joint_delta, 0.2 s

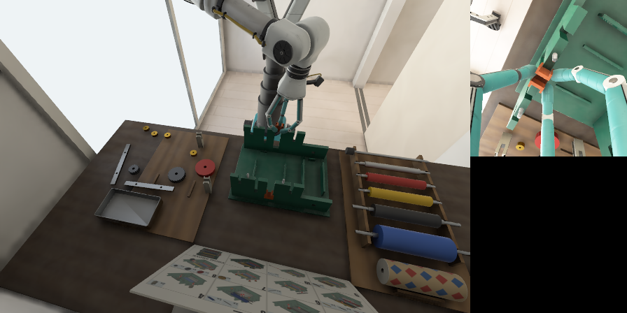R joints 108 7 -112 72 -73 81 -120, 565 66 138, 0 -10 -100, 100 0 0, 16, tips 0 -22 203, 9 4 199, -10 4 199. Torso joints 313. Base. Camera 1109 58 644, -61 -17 -77, -22 97 -4

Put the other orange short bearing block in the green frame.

R472512513464531511451485t500515496i499490498m502490497 B500500500
